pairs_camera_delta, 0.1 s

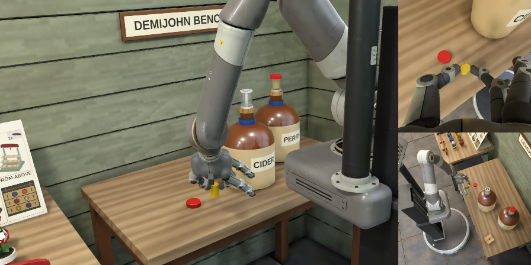R 45 156 1206, 9 58 81, 100 -4 -9, 19, tips 0 -21 176, 30 109 168, 0 21 178, -30 109 169. Camera 612, -6 -95 -30

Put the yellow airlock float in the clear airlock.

position x=+12 y=-49 z=+11 rotation rx=+0.2 ry=+0.2 rz=+0.0 grip=-15 thumb thumb_x=+0 thumb_y=+8 thumb_z=-3 index index_x=+0 index_y=-8 index_z=+5 middle middle_x=+0 middle_y=-16 middle_z=-6 ring ring_x=+0 ring_y=-8 ring_z=+5
